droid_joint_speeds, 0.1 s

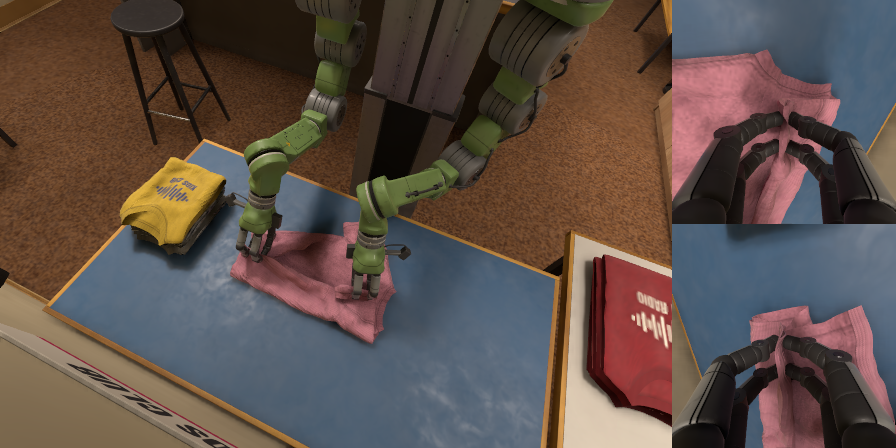R joints 0 -28 41 100 147 106 -34, 479 -200 862, 43 0 -90, -90 0 -43, 0, tips 19 -10 146, 18 6 144, -18 7 145, -18 -8 145. L joints -29 -21 39 95 121 119 5, 458 79 860, 39 15 -91, 85 33 42, 1, tips 18 9 145, 18 -7 144, -18 -10 145, -18 7 144. Torso joints 723. Base. Camera 763 94 1615, -51 -17 -85, -40 91 6

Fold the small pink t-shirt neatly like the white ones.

[0.02, 0.11, 0.16, -0.21, -0.22, 0.44, -0.15, 0.92, 0.000, -0.082, 0.022, 0.000, 0.099, 0.022, 0.000, 0.101, 0.031, 0.000, -0.101, 0.031, 0.10, 0.07, 0.10, -0.12, 0.02, 0.23, -0.26, 0.92, -0.010, 0.082, 0.021, 0.000, -0.101, 0.030, 0.000, -0.100, 0.031, 0.000, 0.102, 0.041, 0.000, 0.000, 0.000, 0.00]
